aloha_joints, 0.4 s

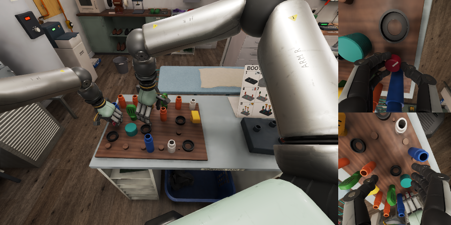R joints 121 17 -120 97 -67 27 38, 538 -89 1039, -1 -1 -100, -64 77 0, 76, tips 0 -48 145, 23 46 146, 0 46 146, -23 46 147. L joints 100 16 -120 69 -57 20 29, 663 100 917, 7 -16 -98, 48 87 -10, 32, tips 0 22 143, 23 -16 145, 0 -28 147, -23 -16 145. Torso joints 751. Base. Camera 132 -27 1478, 64 -23 -73, -33 -94 0
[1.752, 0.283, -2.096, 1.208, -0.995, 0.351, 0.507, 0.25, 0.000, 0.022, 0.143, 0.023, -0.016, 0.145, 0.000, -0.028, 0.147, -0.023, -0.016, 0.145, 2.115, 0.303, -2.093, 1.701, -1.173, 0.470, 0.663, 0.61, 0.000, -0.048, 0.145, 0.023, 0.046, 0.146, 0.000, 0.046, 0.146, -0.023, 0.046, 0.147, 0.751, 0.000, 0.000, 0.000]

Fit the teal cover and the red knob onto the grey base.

[1.823, 0.325, -2.118, 1.299, -1.001, 0.409, 0.318, 0.13, 0.000, 0.010, 0.140, 0.023, -0.014, 0.145, 0.000, -0.010, 0.143, -0.023, -0.013, 0.145, 2.115, 0.303, -2.093, 1.701, -1.173, 0.470, 0.663, 0.61, 0.000, -0.048, 0.145, 0.023, 0.046, 0.146, 0.000, 0.047, 0.146, -0.023, 0.046, 0.146, 0.751, 0.000, 0.000, 0.000]
